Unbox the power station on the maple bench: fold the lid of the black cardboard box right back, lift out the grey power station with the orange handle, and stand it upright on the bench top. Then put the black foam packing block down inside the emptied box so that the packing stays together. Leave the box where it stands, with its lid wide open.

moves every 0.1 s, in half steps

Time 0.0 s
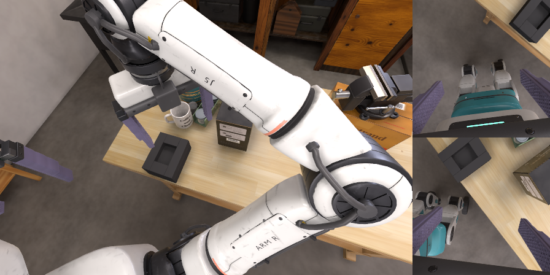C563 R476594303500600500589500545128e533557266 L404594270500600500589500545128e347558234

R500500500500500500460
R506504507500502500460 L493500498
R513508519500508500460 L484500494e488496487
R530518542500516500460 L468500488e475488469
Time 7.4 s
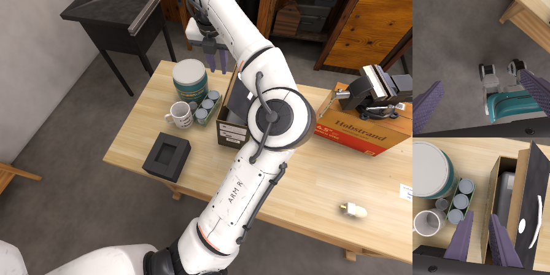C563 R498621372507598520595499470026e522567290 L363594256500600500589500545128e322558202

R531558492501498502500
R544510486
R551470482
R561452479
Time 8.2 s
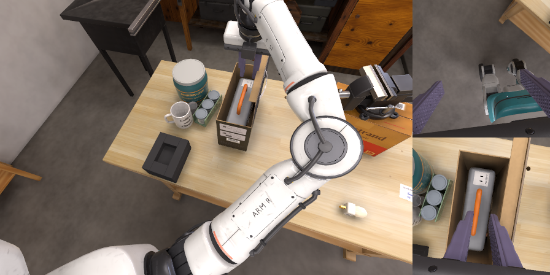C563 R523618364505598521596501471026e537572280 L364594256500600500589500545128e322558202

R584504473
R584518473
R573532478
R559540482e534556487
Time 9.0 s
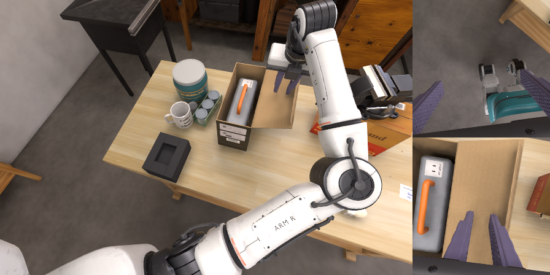C563 R548630356506598521596501471026e551593273 L364594256500600500589500545128e322558202

R506520498e504502493
R494506502501502502509e499490498
R464488514503500512500
R433480526508500523500
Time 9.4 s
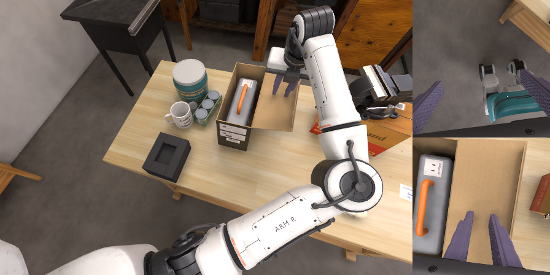C563 R545631357502598521595504470026e551592273 L364594256500600500589500545128e322558202

R406500536512500538500
R398524536515500548500
R415532529513500542500e507608525
R439524521508500529500e489618536
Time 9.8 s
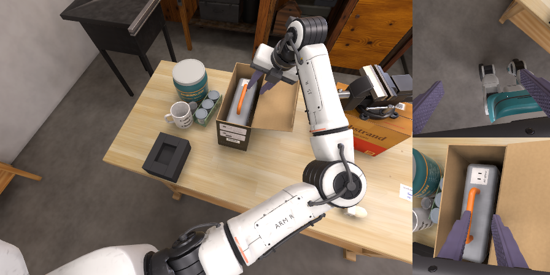C563 R526634364474592530590534472035e552605276 L364594256500600500589500545128e322558202

R470512510504500515500e484574527
hold
R501502498
hold
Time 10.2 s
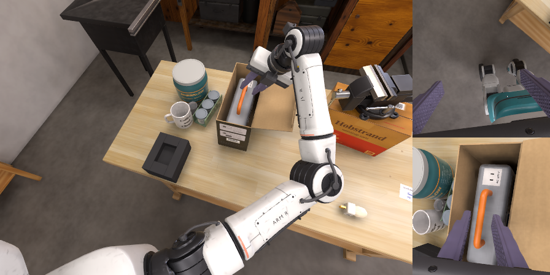C563 R522635365468589532587541473035e550615280 L364594256500600500589500545128e322558202

hold
hold
R500500500
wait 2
R498506501
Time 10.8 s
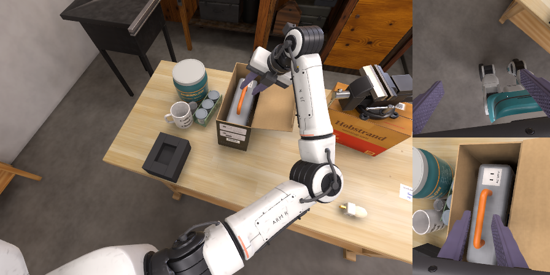C563 R522636365468589532587541473035e550615280 L364594256500600500589500545128e322558202

R494516502
R486530502
R482540503
R480544503
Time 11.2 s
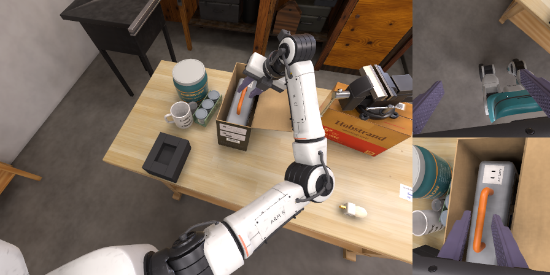C563 R520642366468589532587541473035e548622281 L364594256500600500589500545128e322558202

R480542503
R486532502
R492520502
R496510501
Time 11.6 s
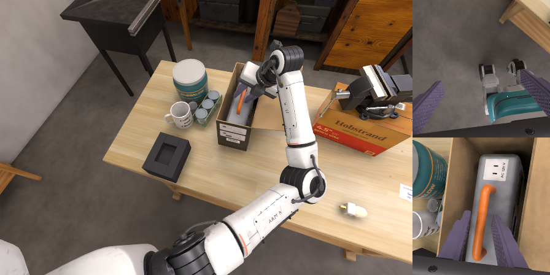C563 R517648366468589532587541473035e547627281 L364594256500600500589500545128e322558202

hold
hold
R498504501498500501465
hold
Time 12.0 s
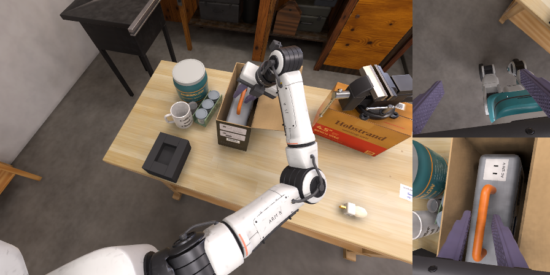C563 R517648366469589532587540472035e547627281 L364594256500600500589500545128e322558202

hold
R498504501
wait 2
R498500501
R496494501501500502500
R494486502502500506500
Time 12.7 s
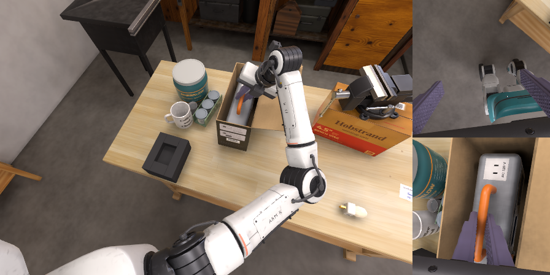C563 R516649366468589532587541472014e547627281 L364594256500600500589500545128e322558202

R494472502504500515500
R494454502508498523500
R498430501511498524500
R499408498512500520500
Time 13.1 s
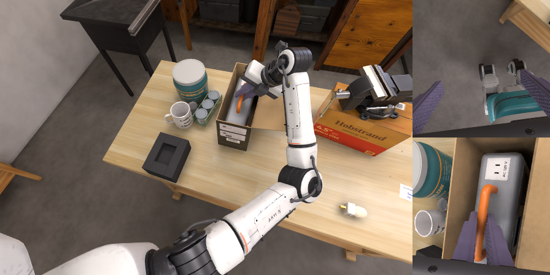C563 R516645367457584532581552474014e546629281 L364594257500600500589500545128e322558202

R503382495511502511500
R503382495
R503392495
R503406495e520358453
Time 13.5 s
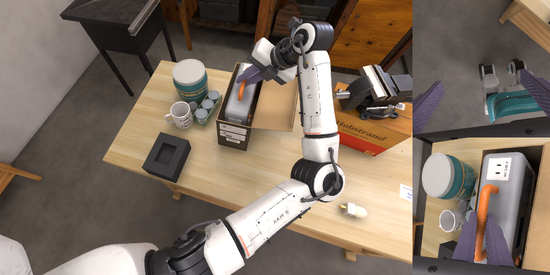C563 R516626367453581534579556475014e551609278 L364594256500600500589500545128e322558202

R503404497
R500394500
R498384499507502502500
R497380497
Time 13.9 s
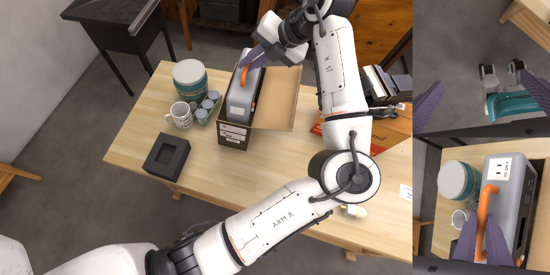C563 R517609367453581535578557474014e548586275 L364594256500600500589500545128e322558202

R497388495
R497414495
R495440495
R497464495
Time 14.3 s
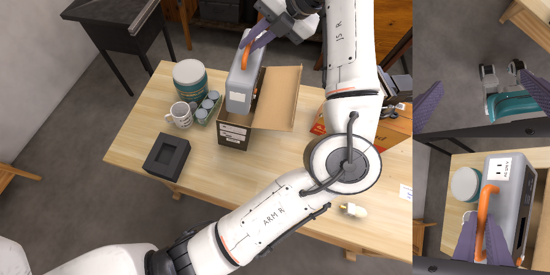C563 R516595367453581536578557474014e542575276 L364594256500600500589500545128e322558202

hold
R500480492
hold
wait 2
R498478492
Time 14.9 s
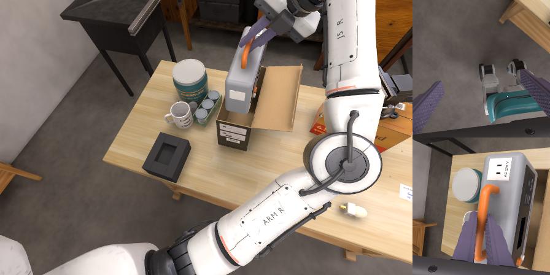C563 R516594367453581536578557475014e542575276 L364594256500600500589500545128e322558202

R497476488
R496474486
hold
hold
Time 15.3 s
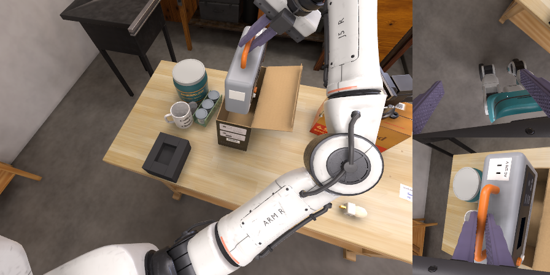C563 R516593366453581536578557475014e542575276 L364594256500600500589500545128e322558202

hold
R503470487504502501500
R511454478502506501500
R522430465502512501500
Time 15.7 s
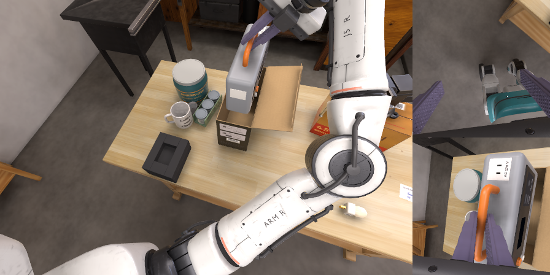C563 R518589365454580537577557472014e542574275 L364594256500600500589500545128e322558202

R533416452502518501500
R543424437504524501500
R550444424504526501500
R558464416502526501500
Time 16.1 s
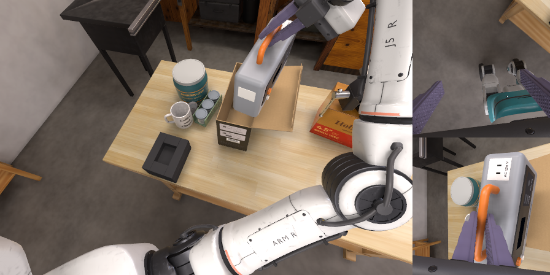C563 R528579352462580547570557458014e546573265 L364594256500600500589500545128e322558202

R560472409502528501500
R562478407502528499500e536536432
R559478405502528499500e524516419
R561480405501528502500e510494400
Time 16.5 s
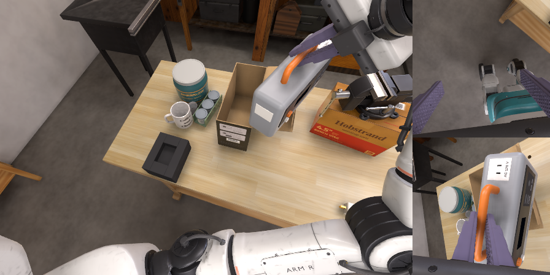C563 R541578334474580554559557443014e554580251 L364594256500600500589500545128e322558202

R562480407502528501500e502490394
R562480407502528499500e498498409
R560484409501528498500e498510424
R555500419500528500500e501524434
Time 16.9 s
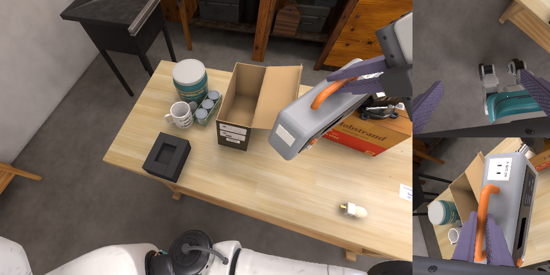C563 R555579315486580558545558432014e555582231 L364594256500600500589500545128e322558202

R546520434502524499500e502534439
R535546451502520499500
R526564466500518500500
R517574477500514500500e507572465
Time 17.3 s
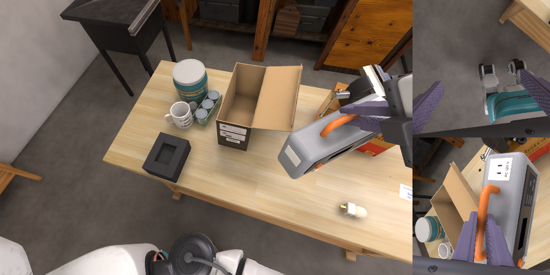C563 R563594307495580560534558426014e556594218 L364594256500600500589500545128e322558202

R512580482500508500500e504576470
R504580491500504500500e498568469
R498580494
R495578497e494570485
